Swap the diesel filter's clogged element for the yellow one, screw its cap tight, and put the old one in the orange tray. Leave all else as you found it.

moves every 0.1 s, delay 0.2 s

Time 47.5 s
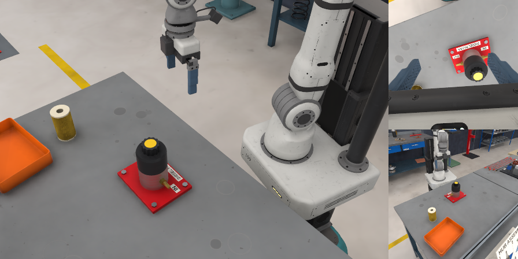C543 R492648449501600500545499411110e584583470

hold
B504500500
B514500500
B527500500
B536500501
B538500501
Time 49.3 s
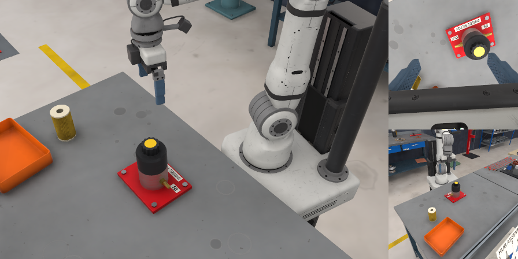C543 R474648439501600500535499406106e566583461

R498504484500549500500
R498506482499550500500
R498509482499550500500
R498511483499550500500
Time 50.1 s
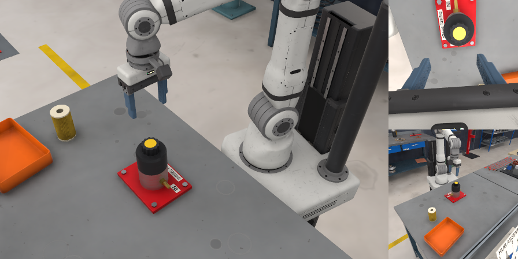C543 R473654427500600500418500443075e560583460

R500519494500554501500
R500518496500554500500
R500515498499554500500
R499513499499553500500
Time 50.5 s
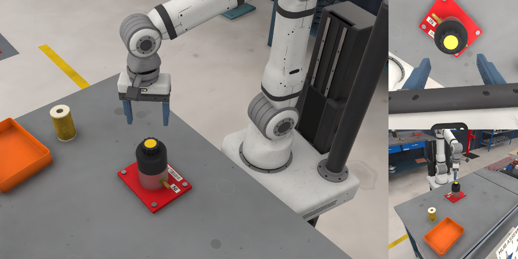C543 R473662424500600500401500515075e558583459

R500509500499545500500
R500508500500533500500
R500504500500518501500
hold
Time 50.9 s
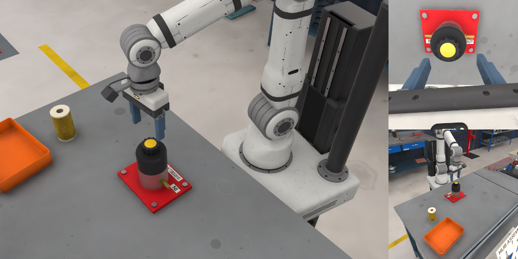C543 R473667423500600500432501574075e556583458

hold
R500500500
R500501499
R501507496500499500500
R502514494500498499500
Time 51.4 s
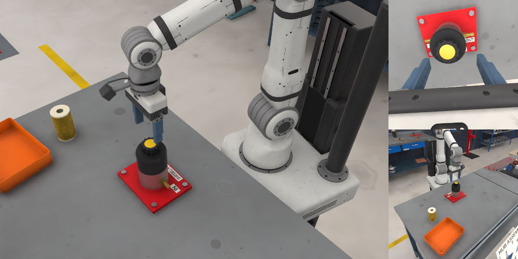C543 R473668423500600500440500580075e556583458

R502520493500497499500
R502522494500498500500
R501520497
R500517499
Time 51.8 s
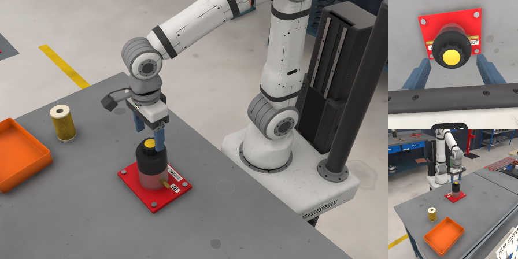C543 R473675421500600500438500578075e553583457

R500510500
hold
hold
hold
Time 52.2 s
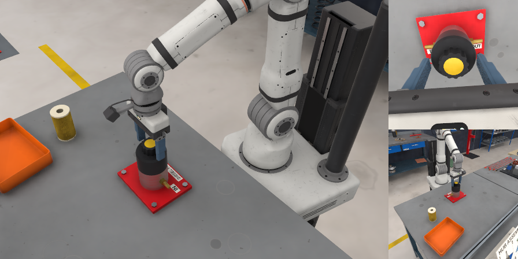C543 R474680420500600500438500578075e552583456

R499500500500500500460
hold
hold
hold
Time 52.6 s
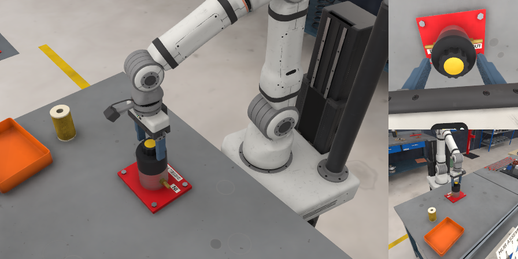C543 R474680420500600500438500578073e552583456

hold
hold
hold
hold
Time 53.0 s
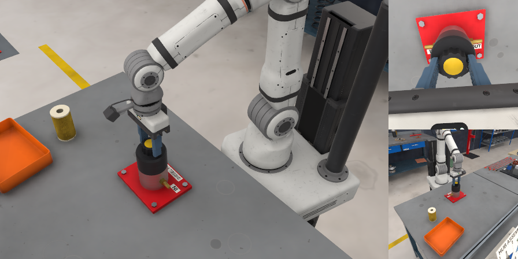C543 R473680421500600500438500578045e552583456

R500499500500496500500
R500499500500478500500
R500499500500457500500
R500499500500444500500
R500498500501440500500
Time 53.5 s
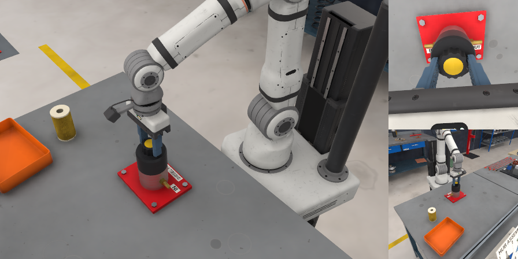C543 R473680421500600500430500572045e552583456

R500498500501440500500
R500498500501441500500
R500498500501441500500
R500498500501440500500
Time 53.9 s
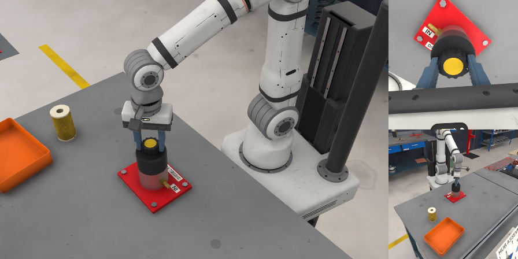C543 R474679420500600500400500499045e552583456

R500497500501440500500
R500497500501440500500
R500497500501441501500
R500497500501441501500
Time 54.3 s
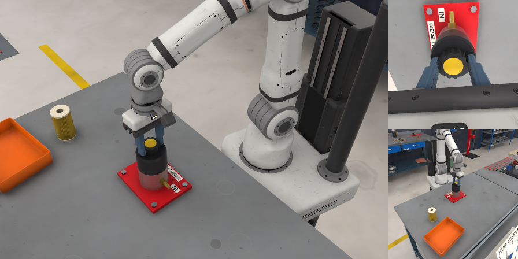C543 R474679420500600499442500419045e552583456

R500497500501440501500
R500497499501440500500
R500497499501441501500
R500497499501441501500
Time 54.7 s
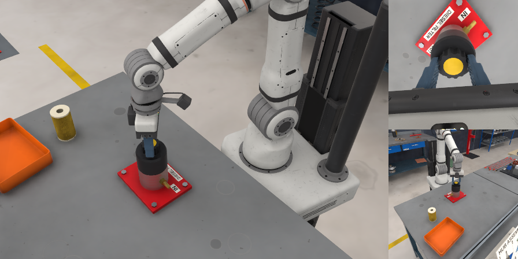C543 R474679421500600499511499401045e552583456

R500497499501440501500
R500497499501440501500
R500497499501440501500
R500497499501441501500
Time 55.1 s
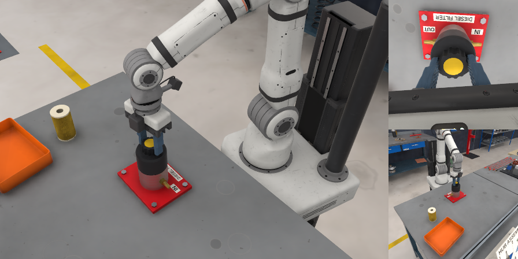C543 R474679421501600499581499441045e552583456

R500497499501441502500
R500497499501440502500
R500497499500440501500
R500497499500441501500
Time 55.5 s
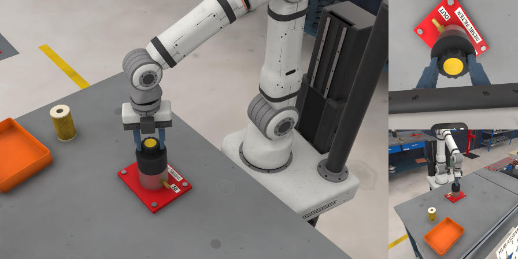C543 R474679421501600500595499530045e552583456

R500497499500441501500
R500497499500440501500
R500497499500441501500
R500497499500447501500
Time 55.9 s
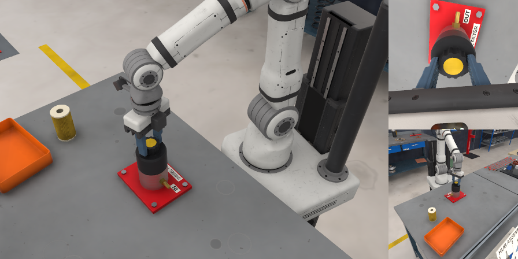C543 R473679421501600500541500591045e552583456

R500497499500466501500
hold
hold
R500497499500500500500
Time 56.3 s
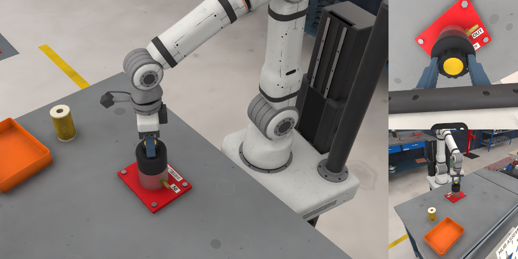C543 R473679421500600500483500599045e552583456

hold
hold
R500500500
hold
hold
hold
R500500500500500500511
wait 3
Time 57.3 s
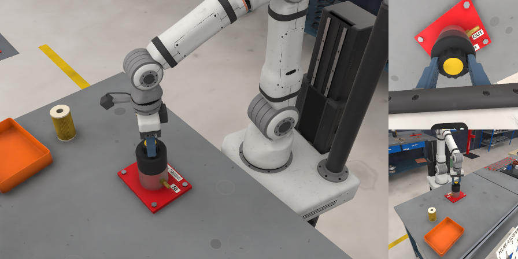C543 R473679421500600500481500598045e552583456

R500500500500502500500
R500499500500518500500
R501498500500539500500
R501498500500553500500
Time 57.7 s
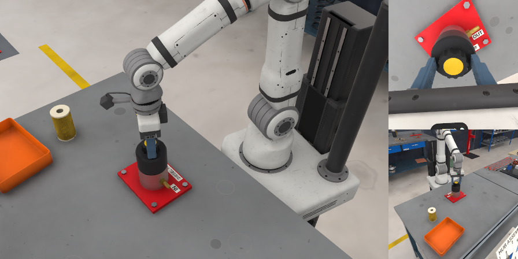C543 R473679420500600500484500599056e552583456

R501499500500558500500
R500500500500559500500
R500500500499559501500
R500500500499559501500
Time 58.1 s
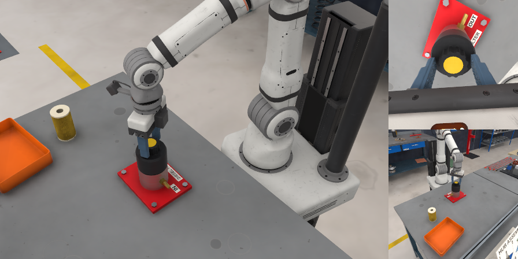C543 R474678420500600500545500589056e552583456

R500500500500560500500
R499501500500560499500
R500501500499559500500
R500500500499559500500
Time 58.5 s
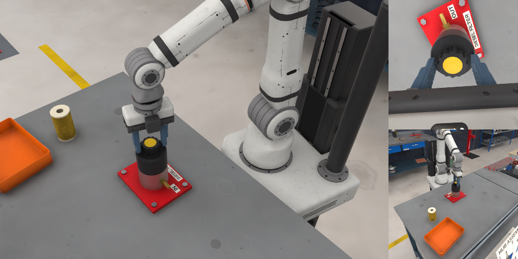C543 R474678420500600500599500516056e552583456

R501500500500559500500
R499500500500560500500
R500500500499560500500
R500499501499559500500
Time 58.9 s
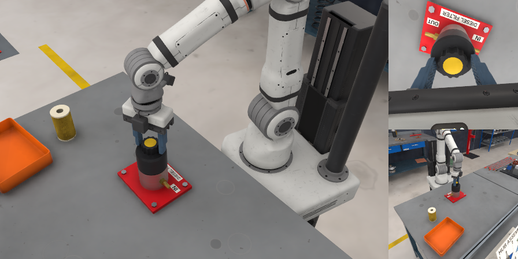C543 R474679420500600500584500446056e552583456

R500500500499559500500
R500500500500559500500
R501500500500560500500
R500500500499559500500
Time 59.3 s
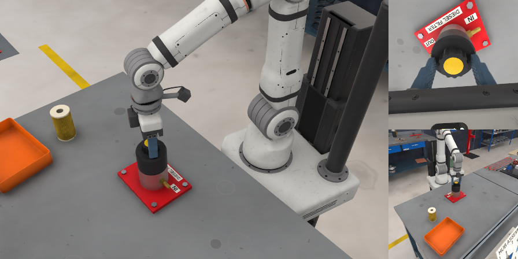C543 R473679421500600500506500400056e552583457

R500500500499559500500
R500500500499559500500
R500500500499560500500
R500500500500560500500
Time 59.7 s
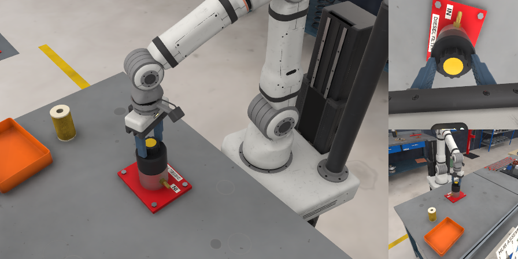C543 R474679421500600500438500421056e552583456

R500499500500560500500
R500499500499559500500
R500500500499559500500
R500500500500558500500
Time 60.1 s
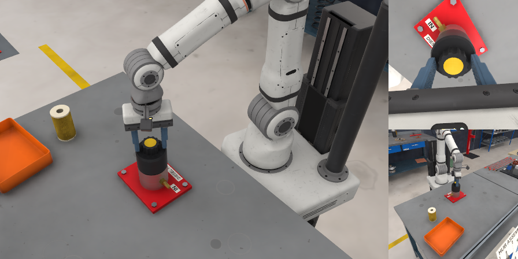C543 R474679421500600500400500494056e552583456

R500500500500555500500
R500500500500538500500
R500500500500518500500
R500500500
